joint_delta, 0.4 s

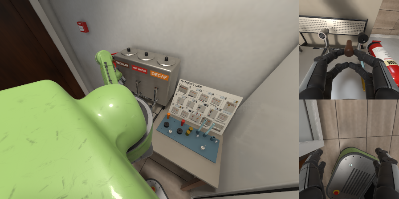R joints 0 -31 42 29 154 50 -31, 224 -234 436, -3 -15 -99, -89 -45 9, 126, tips 18 -74 147, 18 74 147, -18 74 147, -18 -74 147. L joints 81 20 65 38 69 -139 -80, 232 744 1002, 29 18 -94, -51 86 1, 18, tips 18 16 146, 18 -18 146, -18 -7 143, -18 5 143. Torso joints 656. Base. Head 58 46. Camera 73 71 1505, 37 59 -72, 85 -53 0

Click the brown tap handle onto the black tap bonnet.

R501501499500500499499500t500500500i500500500m500500500r500500500 L519696343409459529422485t500488495i500518493m500506497r500494497 B500500500
